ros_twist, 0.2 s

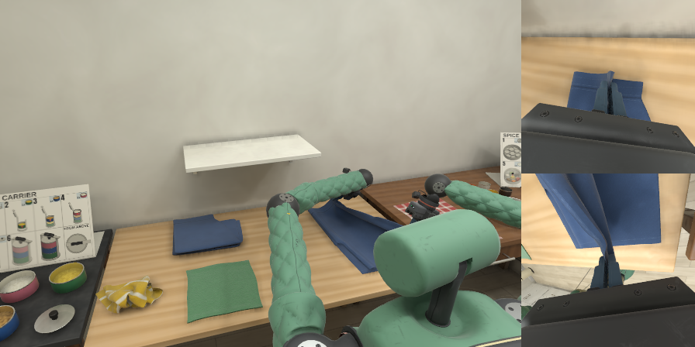R 585 -326 132, -3 39 -92, 8 -92 -39, 4. L 990 -193 87, 58 33 -74, 8 -93 -35, 5. Base. Camera -326 397 850, 90 -15 -41, -17 -98 -2

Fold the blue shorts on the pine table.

right_twist: {linear: {x: 0.009, y: -0.090, z: -0.114}, angular: {x: 0.12, y: 0.04, z: 0.00}}
right_gripper: {position: 0.000}
left_twist: {linear: {x: 0.005, y: -0.049, z: -0.064}, angular: {x: 0.10, y: 0.09, z: -0.01}}
left_gripper: {position: 0.000}
cmd_vel: {linear: {x: 0.000, y: 0.000}, angular: {z: 0.00}}
